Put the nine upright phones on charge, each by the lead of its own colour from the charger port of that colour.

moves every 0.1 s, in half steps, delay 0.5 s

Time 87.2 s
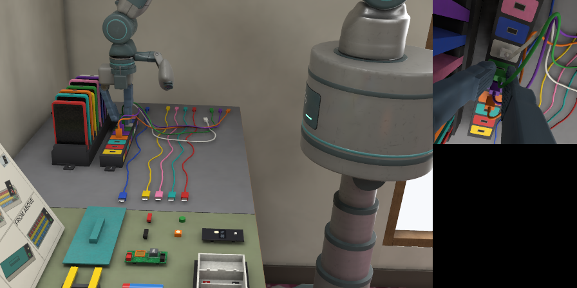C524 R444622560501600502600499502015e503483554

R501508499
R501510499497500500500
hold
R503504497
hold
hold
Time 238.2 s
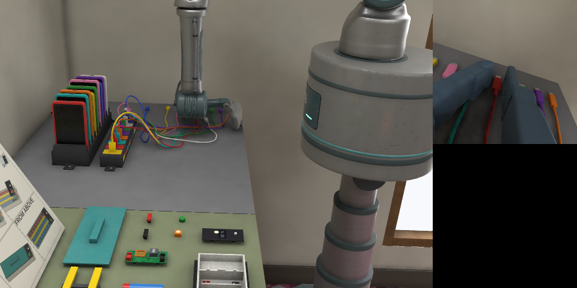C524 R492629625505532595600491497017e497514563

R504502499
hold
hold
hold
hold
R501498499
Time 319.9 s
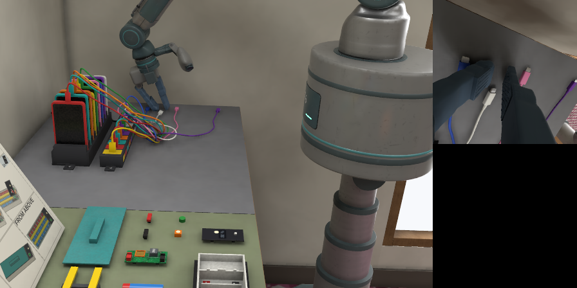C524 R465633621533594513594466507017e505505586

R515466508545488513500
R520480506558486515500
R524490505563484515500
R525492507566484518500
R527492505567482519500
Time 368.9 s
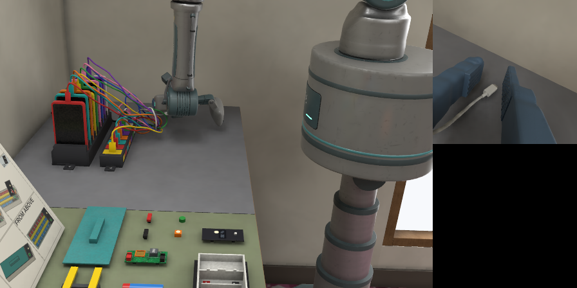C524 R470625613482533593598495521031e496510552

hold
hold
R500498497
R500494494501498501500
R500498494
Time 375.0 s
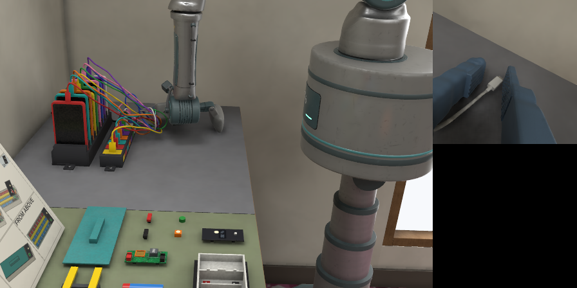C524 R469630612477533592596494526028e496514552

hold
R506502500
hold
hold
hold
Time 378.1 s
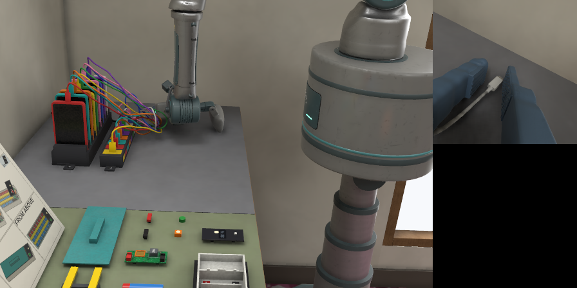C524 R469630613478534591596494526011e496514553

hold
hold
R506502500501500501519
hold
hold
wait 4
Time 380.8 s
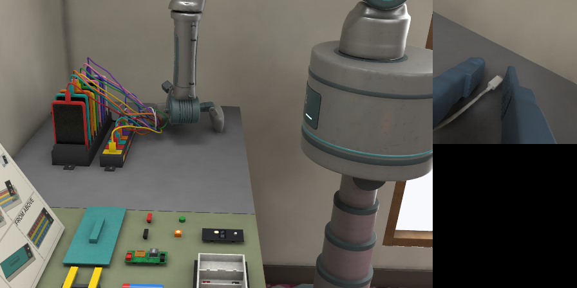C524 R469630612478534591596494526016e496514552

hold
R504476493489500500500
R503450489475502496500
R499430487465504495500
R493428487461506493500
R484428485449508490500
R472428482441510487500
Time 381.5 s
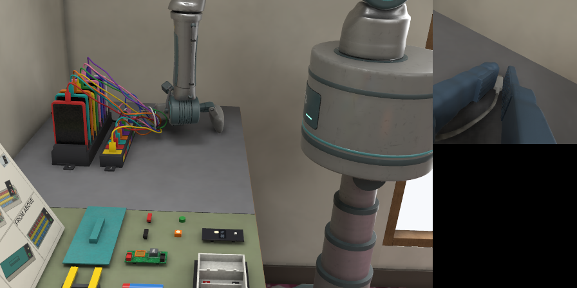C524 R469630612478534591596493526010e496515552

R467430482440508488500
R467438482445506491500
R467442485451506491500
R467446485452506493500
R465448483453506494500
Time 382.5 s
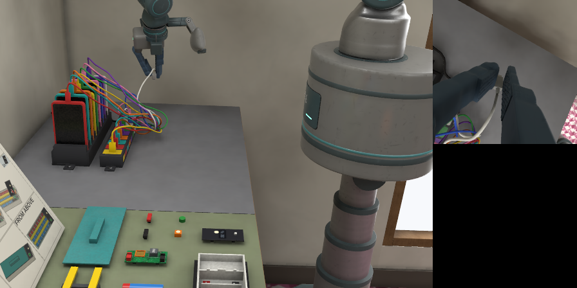C524 R458599604496592539598496519010e515464565

R432476465462504494500
R430486467465504495500
R432492468465506495500
R436496467469504496500
R444500470479504498500
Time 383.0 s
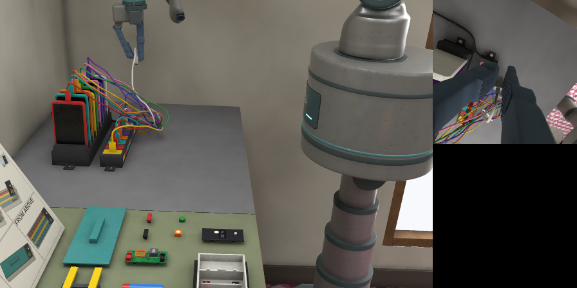C524 R446588598506600497599495516010e516467574

R454506472
R460508475
R464508476
R481506485
R497504491500500500500
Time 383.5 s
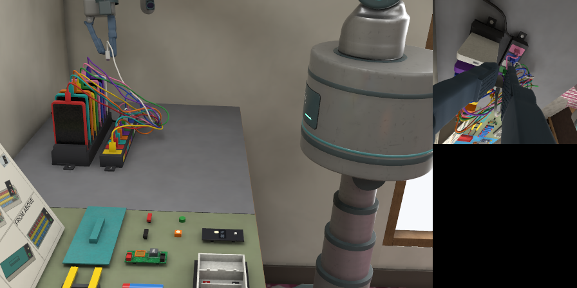C524 R426585589511594468599494515010e505495580

hold
R507498496
hold
hold
R506496497
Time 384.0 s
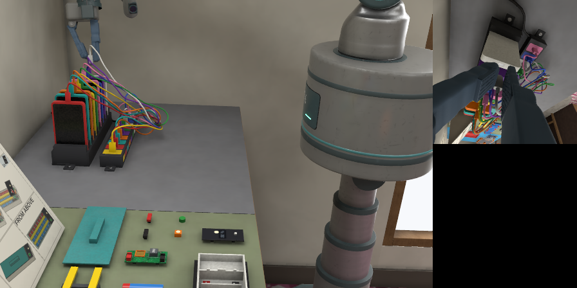C524 R418587585511594467599494514010e501510578

hold
R507502496506500500500
R509516495518500499500
R509524495526500498500
R507522496520500498500
R507520499
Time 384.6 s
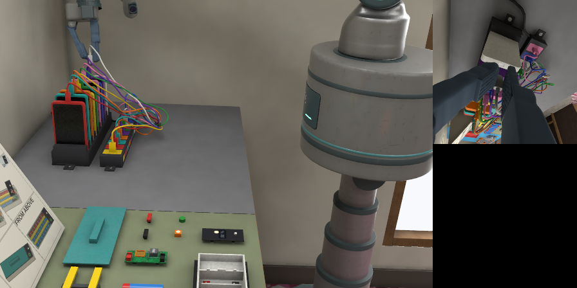C524 R418587585511594467599494514010e501511578

R506516500
R504510499
hold
R506502495
R506504492
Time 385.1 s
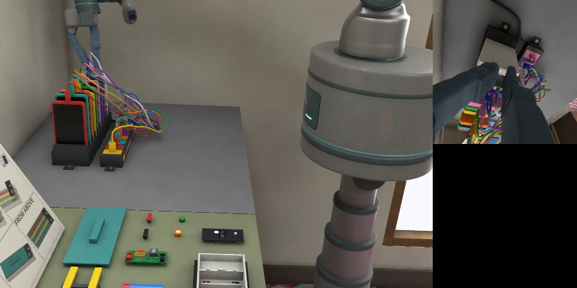C524 R419592585512597480599491513010e501506573

R506504492497500500500
hold
R506504495
hold
hold
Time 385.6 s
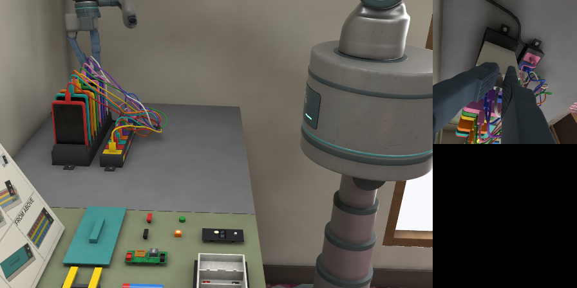C524 R419594585512597480599491513010e500507574

hold
R506508497
R506514497
R506518497
R506522497
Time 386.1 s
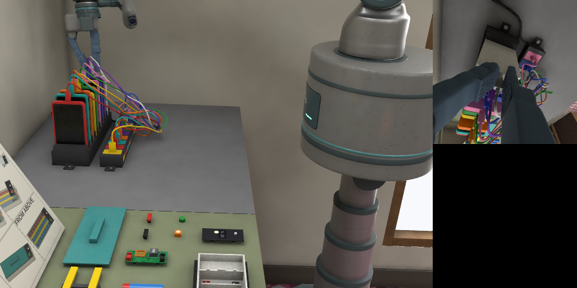C524 R419594584512597478599491513010e500507574

R506524497
R507518496
R506512495
R507506493
R506504495
R507504496
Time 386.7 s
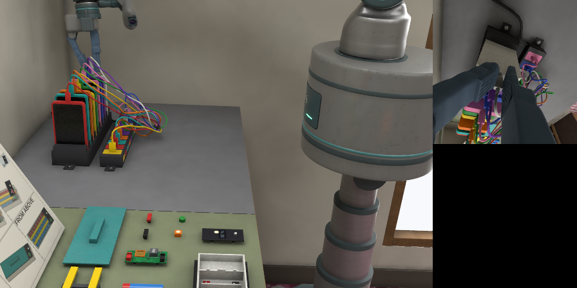C524 R419595584511597478599492513010e500509574

hold
hold
R507514496
R507522496501500499500
hold
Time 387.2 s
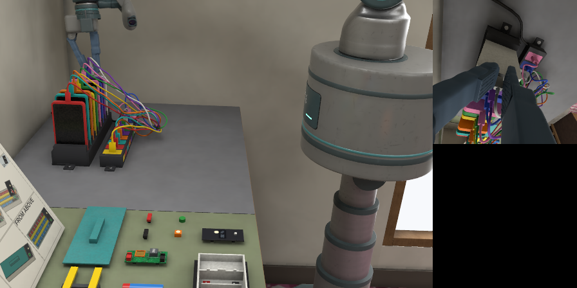C524 R419595584512597478599491513010e500508574

hold
R507508496
R507500496
R507498496
hold
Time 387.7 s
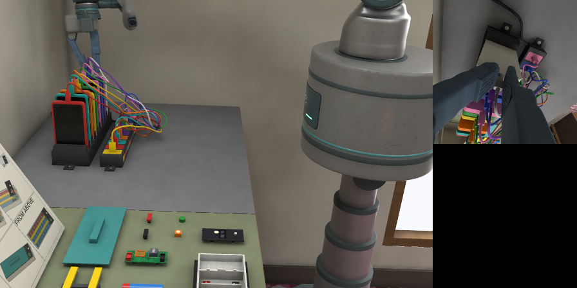C524 R419596584511597478599492513010e500509574

hold
R506498497500500500510
hold
hold
hold
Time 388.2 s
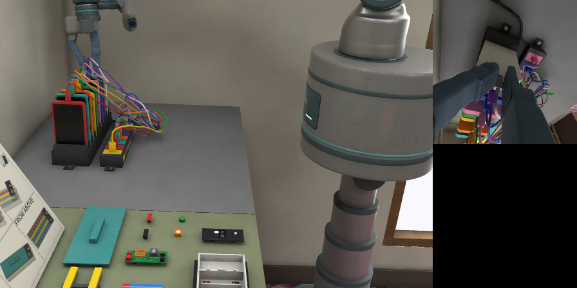C524 R419596584512597478599491513010e500508574

R506488497
R504474499
R506452500
R507430499
R520424495503504500500
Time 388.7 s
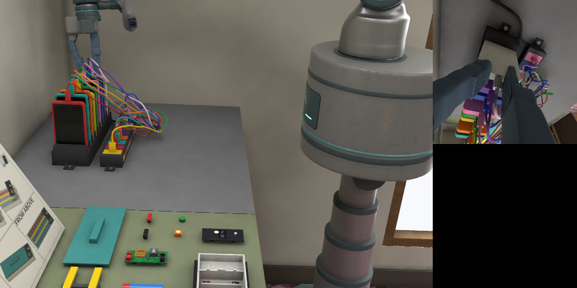C524 R419596584512597478599491513020e500508574

R543438490506508500500
R561454486507512502500
R583466483508518503500
R603476481511522503500
R615480480514524503500
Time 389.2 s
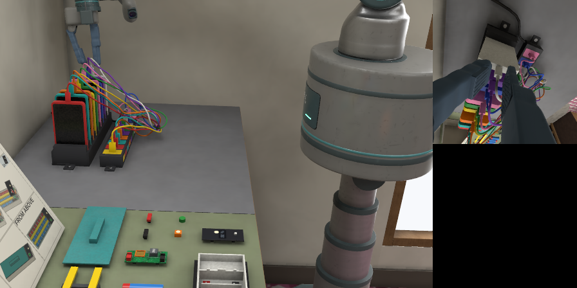C524 R419588584512597478599491513020e501502573

R618482477514524503500
R617482478513526502500
R615484477513526499500
R608486481511522500500
R597486481511520500500
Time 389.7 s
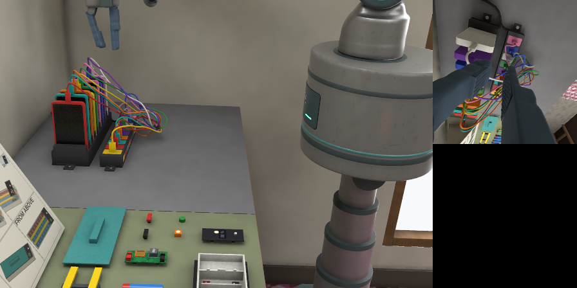C524 R436577582507598484600493500020e513469570

R578488484508516500500
R557490488507512499500
R533496494
R514496498501502499500
hold
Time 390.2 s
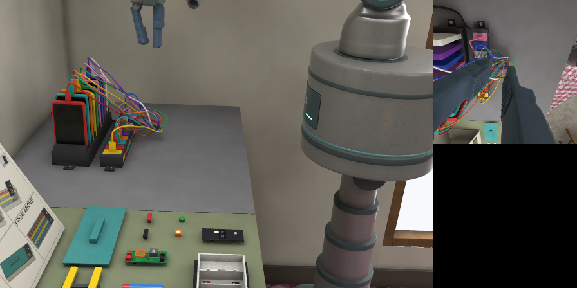C524 R467573577500600496597499475020e536442562

R501498499
hold
hold
hold
hold
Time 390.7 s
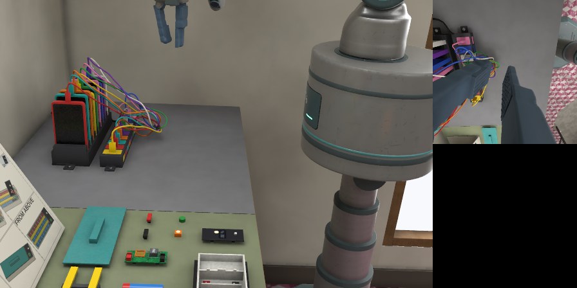C524 R477572575500600500595500468020e541438560

R502498496
hold
hold
R503496500
hold
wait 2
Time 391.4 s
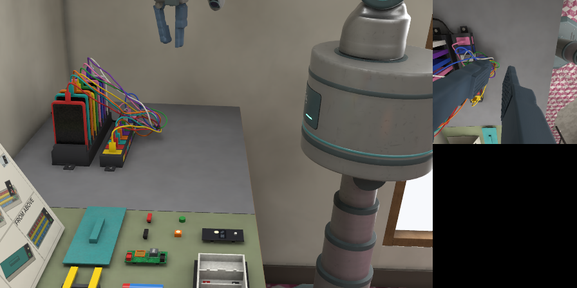C524 R477572575500600500595500468020e541438560

hold
hold
R501498499
hold
hold
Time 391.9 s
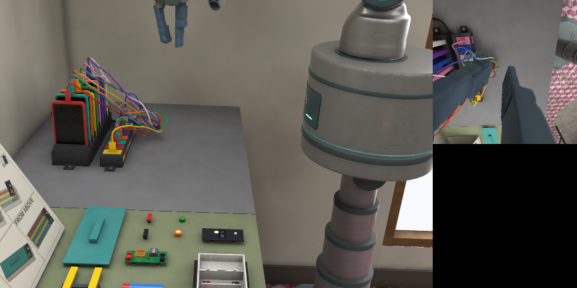C524 R477572575500600500595500468020e541438560

hold
hold
hold
hold
hold
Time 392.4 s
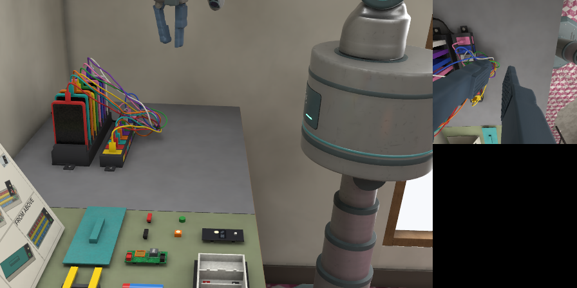C524 R477572575500600500595500468020e541438560

done
